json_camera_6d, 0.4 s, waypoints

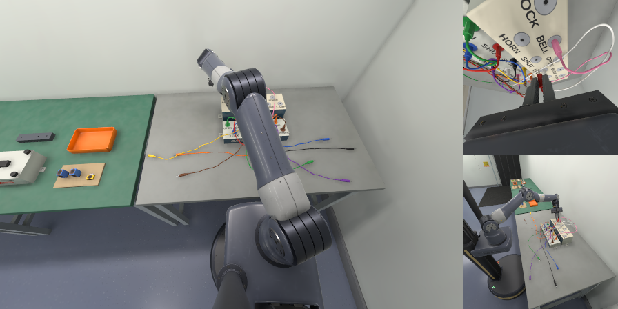R 56 -276 829, 66 39 64, 4 -87 49, 11. Base. Camera 740, 0 -49 -87
{"arm": {"position": [0.056, -0.276, 0.829], "rotation": [-0.749, 0.299, 0.592, 0.039, -0.871, 0.490], "gripper": 0.011}, "base": [0.000, 0.000, 0.000]}

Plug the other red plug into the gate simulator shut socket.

{"arm": {"position": [0.055, -0.270, 0.838], "rotation": [-0.752, 0.300, 0.587, 0.036, -0.870, 0.492], "gripper": 0.000}, "base": [0.000, 0.000, 0.000]}
